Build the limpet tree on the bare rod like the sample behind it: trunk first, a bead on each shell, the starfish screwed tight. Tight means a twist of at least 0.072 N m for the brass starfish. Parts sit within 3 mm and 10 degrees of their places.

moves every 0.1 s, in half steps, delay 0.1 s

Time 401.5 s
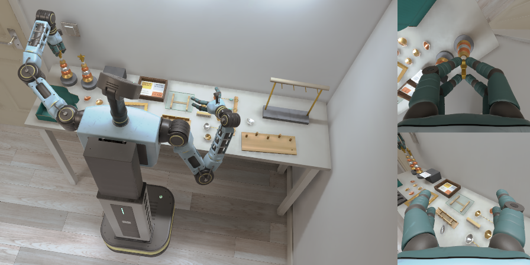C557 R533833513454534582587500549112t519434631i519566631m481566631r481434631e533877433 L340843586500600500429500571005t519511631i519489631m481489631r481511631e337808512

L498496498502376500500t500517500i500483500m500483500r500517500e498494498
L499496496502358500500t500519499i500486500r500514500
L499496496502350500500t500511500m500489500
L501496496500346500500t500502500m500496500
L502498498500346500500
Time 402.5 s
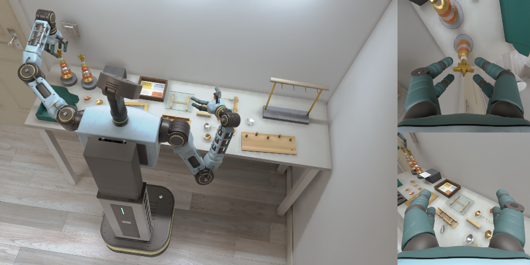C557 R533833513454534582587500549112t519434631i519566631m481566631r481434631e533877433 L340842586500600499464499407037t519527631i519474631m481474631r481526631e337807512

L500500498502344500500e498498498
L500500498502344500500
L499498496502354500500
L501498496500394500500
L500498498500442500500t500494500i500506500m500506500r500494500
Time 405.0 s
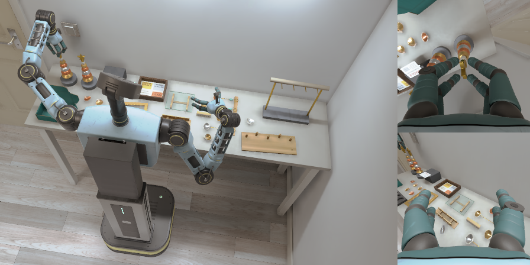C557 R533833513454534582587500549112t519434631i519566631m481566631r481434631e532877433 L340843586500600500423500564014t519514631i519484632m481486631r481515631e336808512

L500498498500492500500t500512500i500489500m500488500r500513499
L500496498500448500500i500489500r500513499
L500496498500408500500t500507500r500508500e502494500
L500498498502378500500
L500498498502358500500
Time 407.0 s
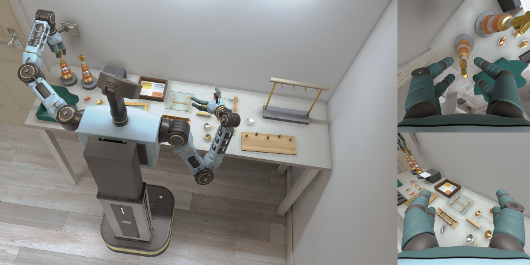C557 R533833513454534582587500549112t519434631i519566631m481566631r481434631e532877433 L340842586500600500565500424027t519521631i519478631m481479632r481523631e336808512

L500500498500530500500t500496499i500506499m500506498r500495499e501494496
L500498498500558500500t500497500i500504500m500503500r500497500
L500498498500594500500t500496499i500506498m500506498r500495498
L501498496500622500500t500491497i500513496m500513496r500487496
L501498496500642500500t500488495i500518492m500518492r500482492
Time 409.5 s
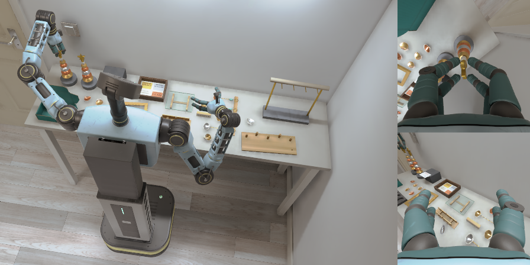C557 R533833513454534582587500549112t519434631i519566631m481566631r481434631e532877433 L340843586500600500437500578014t519515631i519485631m481485631r481515631e336807512

L500498498500486500500i500486500
L500498498500464500500t500507500i500491500
L500498498500438500500
L501498496500404500500
L501498496502376500500
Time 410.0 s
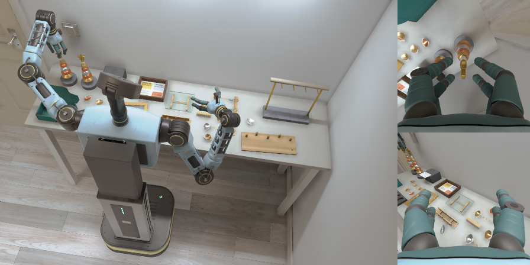C557 R533833513454534582587500549112t519434631i519566631m481566631r481434631e532877433 L340843586500600500418500557037t519526631i519473631m481474631r481526631e336807512

L501498496502358500500e498496500
L500498498500350500500
L500496498500348500500
L500498498500346500500
L500498498500346500500
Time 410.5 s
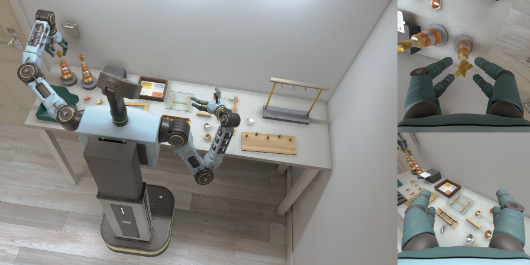C557 R533833513454534582587500549112t519434631i519566631m481566631r481434631e532877433 L340843586500600500404500474037t519526631i519473631m481474631r481526631e336807512

L500498498500344500500e502498498
L500498498502344500500
L500498498502344500500
L501498496500344500500
L501500496500344500500e500498498
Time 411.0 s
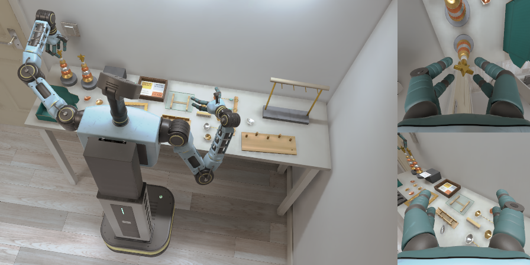C557 R533833513454534582587500549112t519434631i519566631m481566631r481434631e533877433 L340843586500600500485500401037t519526631i519473631m481474631r481526631e336807512

L500500498500346500500
L500500498502354500500
L500498498502394500500
L501498496500442500500t500494500i500505500m500506500r500493500
L501498496500480500500t500488500i500511500m500512500r500488500
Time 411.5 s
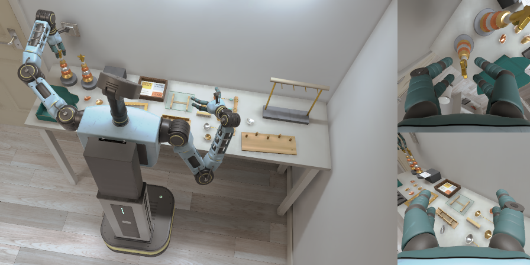C557 R533833513454534582587500549112t519434631i519566631m481566631r481434631e533877433 L340843586500600500561500421037t519526631i519473631m481474631r481526631e336807512

L500498498500502500500i500511500
L500500498500530500500t500494500i500505501m500506500r500494500
L500500498500558500500t500497500i500505500m500503500r500497500
L500498498500594500500t500497499i500504499m500505499r500495499
L500498498500622500500t500499500i500503500m500501500r500498500e502496502
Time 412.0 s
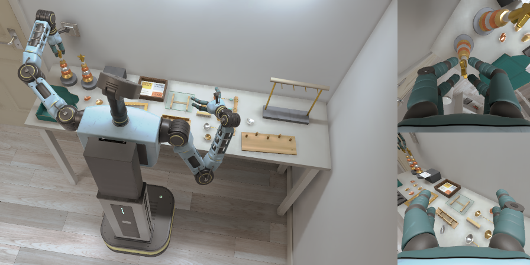C557 R533833513454534582587500549112t519434631i519566631m481566631r481434631e533877433 L340843586500600500545500410014t519514631i519484631m481486631r481515631e336808512

L500498498500642500500
L500498498500650500500m500499500
L500500498500654500500r500499499
L500500498500654500500e500498498
L501500496500656500500
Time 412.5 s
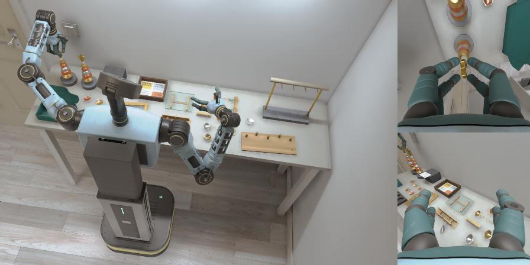C557 R533833513454534582587500549112t519434631i519566631m481566631r481434631e532877433 L340843586500600500460500409013t519514631i519485631m481486631r481515631e336808512

L501500496500656500500
L501500496498656500500
L500500498498656500500
L500498498500656500500e502496502
L500498498500656500500
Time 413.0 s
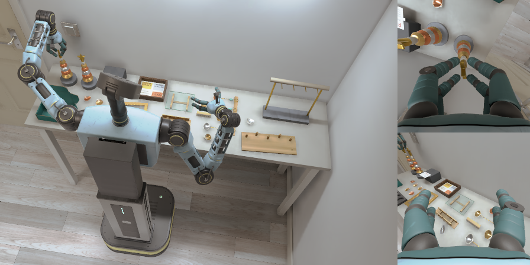C557 R533833513454534582587500549112t519434631i519566631m481566631r481434631e533877433 L340843586500600500401500489013t519514631i519485631m481486631r481514631e336808512

L500498498500654500500
L500500498500646500500
L500500498500602500500
L500498498500550500500t500506500i500495499m500494500r500506500
L501498496500492500500t500513500i500488500m500488500r500513500
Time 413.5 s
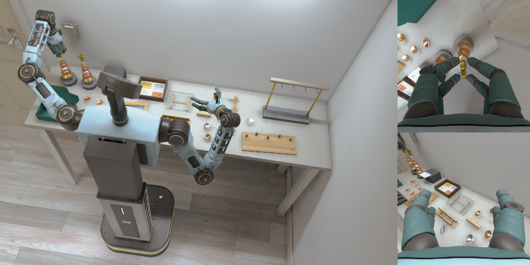C557 R533833513454534582587500549112t519434631i519566631m481566631r481434631e532877433 L340843586500600500432500573014t519515631i519484631m481485631r481515631e336808512

L501496496502448500500
L501496496502408500500i500492500m500492500r500508500e498494498
L500498498500378500500
L500498498500360500500
L502498498500350500500
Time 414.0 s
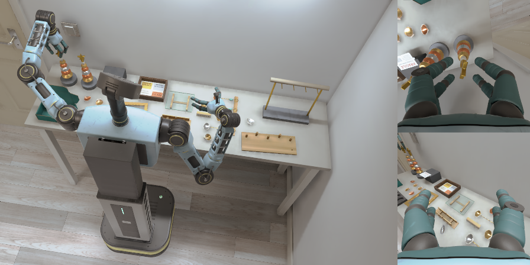C557 R533833513454534582587500549112t519434631i519566631m481566631r481434631e532877433 L340843586500600500406500534037t519527631i519474631m481474631r481526631e336807512

L500498498500346500500
L500498498500346500500e502496500
L500498498500344500500
L500498498500344500500
L501498496500344500500
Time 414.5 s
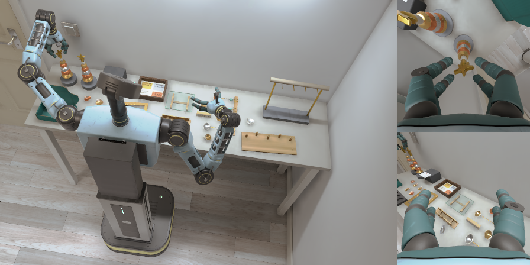C557 R533833513454534582587500549112t519434631i519566631m481566631r481434631e532877433 L340843586500600500423500437038t519527631i519473631m481473631r481527631e336807512

L501500496500346500500
L500500498502346500500e500498502
L500500498502344500500
L500498498502344500500
L501498496500352500500
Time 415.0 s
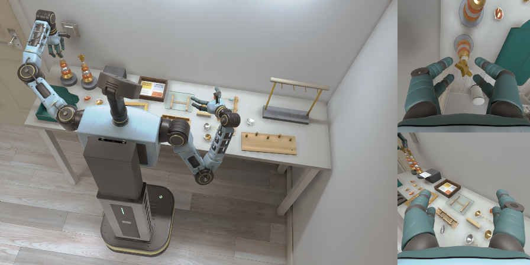C557 R533833513454534582587500549112t519434631i519566631m481566631r481434631e532877433 L340843586500600500526500403038t519527631i519473631m481473631r481527631e336807512

L501498496500394500500
L500498498500442500500t500493500i500506500m500506500r500494500
L500498498500480500500t500487500i500512500m500512500r500488500
L500498498500504500500i500512500
L500498498500530500500t500496498i500507498m500507498r500494498
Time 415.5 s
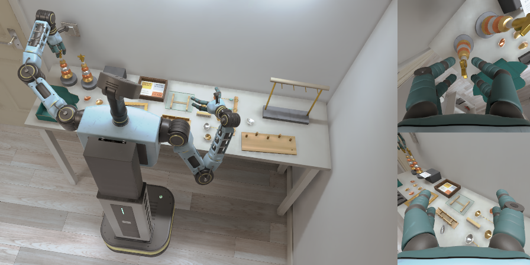C557 R533833513454534582587500549112t519434631i519566631m481566631r481434631e532877433 L340843586500600500565500424018t519516631i519482631m481482631r481518631e336808512

L500500498500558500500t500498500i500504500m500504500r500496500e501494496
L500500498500594500500t500495498i500506498m500506498r500494498
L501498496500622500500t500490497i500513495m500512496r500487496
L501498496500642500500t500487495i500518492m500518492r500482492
L500500498500650500500t500503502i500497502m500497502r500502502
